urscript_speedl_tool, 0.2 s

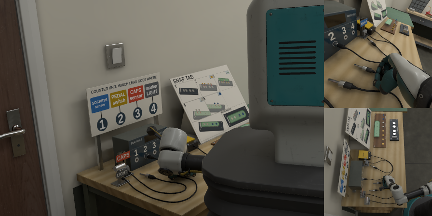R 13 544 1216, -28 93 25, 66 -1 75, 0, tips 18 35 106, 20 50 107, 7 44 74, -10 40 66, -21 39 59. Base. Camera 540, -2 24 97, 100 7 0

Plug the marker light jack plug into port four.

speedl(in_tool([0.003, -0.002, -0.003, 0.00, 0.00, 0.00]), a=5)
rq_move(255)
set_thumb([0.000, 0.027, -0.011])
set_index([0.002, -0.021, -0.012])
set_middle([0.000, 0.004, -0.012])
set_ring([0.000, 0.000, -0.005])
set_little([0.000, 0.000, -0.005])
set_base([0.000, 0.000, 0.00])
